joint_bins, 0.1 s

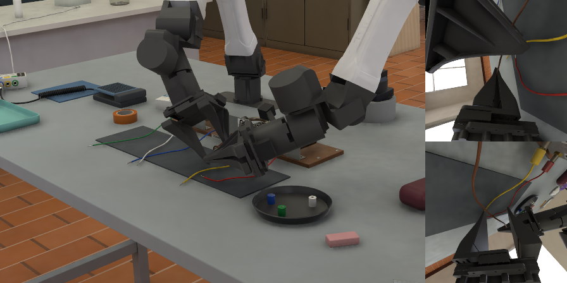R joints 22 27 98 28 59 1, 434 -56 854, 17 63 -76, -52 71 47, 44. L joints 26 32 119 -39 69 77, 490 -22 869, 62 -70 -36, -18 32 -93, 0. Camera 1302 758 1293, -68 -65 -33, -68 73 -4

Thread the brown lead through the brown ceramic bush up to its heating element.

128 128 129 125 127 128 148 128 128 128 128 128 128 0
